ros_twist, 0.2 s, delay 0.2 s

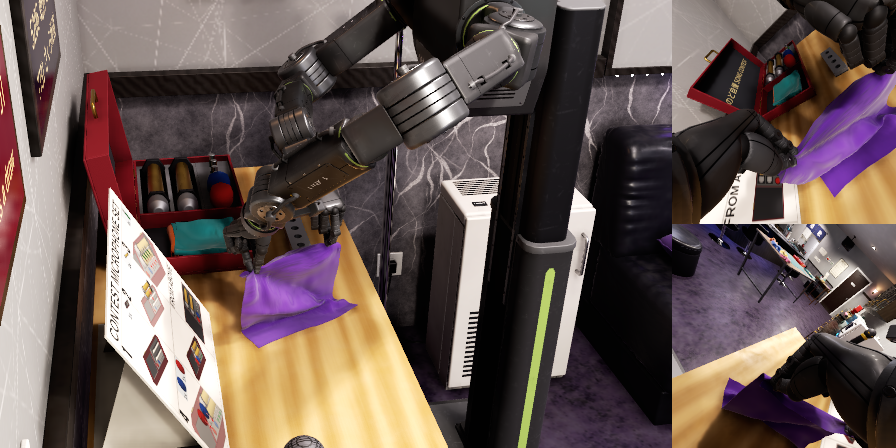R 330 134 143, -4 8 -100, -36 93 9, 0, tips 11 33 104, 18 34 102, 5 41 105, -9 36 47, -18 35 43. L 473 203 142, 0 0 -100, -36 93 0, 0, tips 13 -33 105, 21 -41 105, 5 -37 104, -9 -36 47, -18 -35 42. Base. Camera 612 1489 911, -18 -86 -47, -98 19 3

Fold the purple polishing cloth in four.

right_twist: {linear: {x: -0.030, y: 0.114, z: 0.071}, angular: {x: 0.12, y: 0.01, z: -0.35}}
right_gripper: {position: 0.000}
right_thumb: {thumb_x: 0.000, thumb_y: 0.000, thumb_z: 0.000}
right_index: {index_x: 0.000, index_y: 0.000, index_z: 0.000}
right_middle: {middle_x: 0.000, middle_y: 0.000, middle_z: 0.000}
right_ring: {ring_x: 0.000, ring_y: 0.000, ring_z: 0.000}
right_little: {little_x: 0.000, little_y: 0.000, little_z: 0.000}
left_twist: {linear: {x: -0.013, y: 0.047, z: 0.073}, angular: {x: 0.00, y: 0.00, z: -0.33}}
left_gripper: {position: 0.000}
left_thumb: {thumb_x: 0.000, thumb_y: 0.000, thumb_z: 0.000}
left_index: {index_x: 0.000, index_y: 0.000, index_z: 0.000}
left_middle: {middle_x: 0.000, middle_y: 0.000, middle_z: 0.000}
left_ring: {ring_x: 0.000, ring_y: 0.000, ring_z: 0.000}
left_little: {little_x: 0.000, little_y: 0.000, little_z: 0.000}
cmd_vel: {linear: {x: 0.000, y: 0.000}, angular: {z: 0.00}}
